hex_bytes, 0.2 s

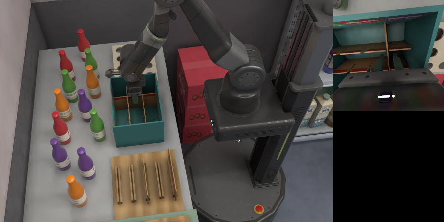R -131 1174 965, -1 100 0, -14 0 99, 26. Base. Camera 1238, 0 79 61, 100 0 0

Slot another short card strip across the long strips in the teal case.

803802717800800800C34800800800
